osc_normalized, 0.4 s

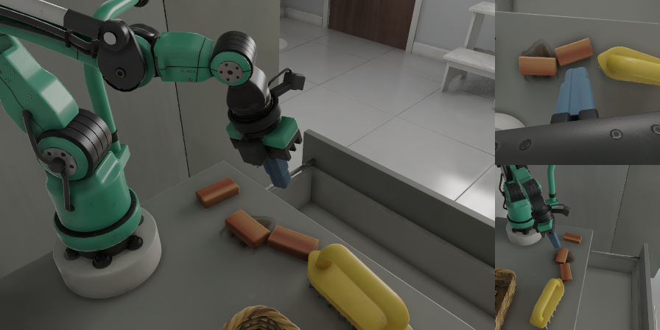R 248 13 147, 27 17 -95, 84 -53 14, 0. Camera 240 -400 473, -7 80 -60, 100 6 -3

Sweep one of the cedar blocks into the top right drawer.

[0.026, 0.108, -0.189, -0.078, 0.006, -0.095, 1.00]
